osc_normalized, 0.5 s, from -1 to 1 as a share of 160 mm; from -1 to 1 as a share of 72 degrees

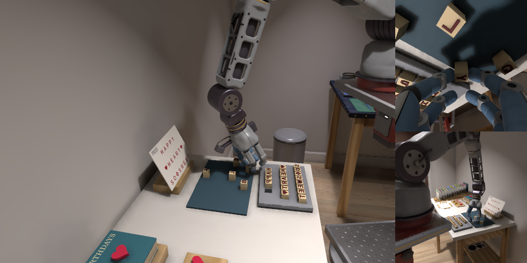R 628 99 37, -37 -16 -91, 39 -92 0, 16, tips 18 -15 147, 18 17 147, -18 14 147, -18 -14 147. Base. Camera 800 862 491, 0 -92 -40, -100 3 -6

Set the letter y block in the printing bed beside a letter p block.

[-0.001, 0.006, 0.192, 0.000, 0.000, 0.007, 1.00, 0.000, 0.046, -0.024, 0.000, -0.062, -0.035, 0.000, -0.080, -0.040, 0.000, 0.080, -0.040, 0.000, 0.000, 0.000]
